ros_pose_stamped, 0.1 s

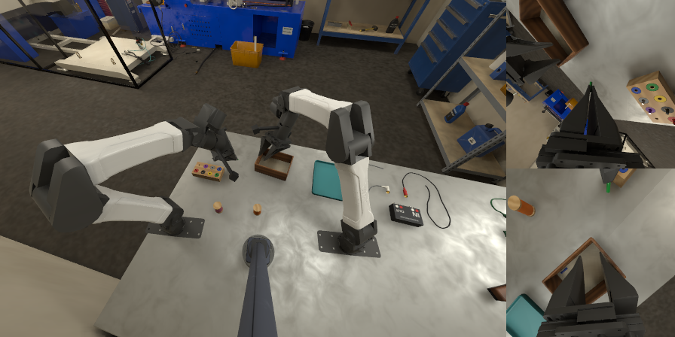R 344 10 81, -33 32 -89, 73 68 -2, 31. L 303 115 105, 51 -30 -81, -29 82 -49, 4. Camera -89 7 633, 55 6 -83, 10 -100 0
right_pose: {position: {x: 0.3442, y: 0.0104, z: 0.0812}, orientation: {x: -0.388, y: -0.891, z: -0.082, w: 0.221}}
right_gripper: {position: 0.0307}
left_pose: {position: {x: 0.3029, y: 0.1146, z: 0.1047}, orientation: {x: -0.207, y: 0.928, z: -0.211, w: 0.227}}
left_gripper: {position: 0.0037}

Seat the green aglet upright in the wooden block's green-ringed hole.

right_pose: {position: {x: 0.3396, y: -0.0300, z: 0.0661}, orientation: {x: -0.348, y: -0.919, z: -0.027, w: 0.181}}
left_pose: {position: {x: 0.2907, y: 0.1392, z: 0.0931}, orientation: {x: -0.088, y: 0.958, z: -0.153, w: 0.225}}
left_gripper: {position: 0.0000}
